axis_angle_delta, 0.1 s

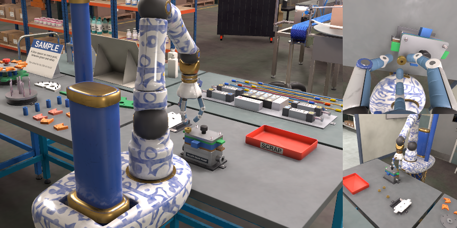R 386 92 165, 1 0 -100, -33 -94 0, 34, tips 0 -25 147, 22 13 147, -22 12 147. Base. Camera -877 -813 784, 73 57 -36, 62 -79 1

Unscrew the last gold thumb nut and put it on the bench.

position: -0.9 -0.5 -0.3; rotation: 0.00 0.00 -1.00 21.4; gripper: 3.4; thumb: 0.0 0.0 0.0; index: 0.0 0.0 0.0; middle: 0.0 0.0 0.0
base: 0.0 0.0 0.0
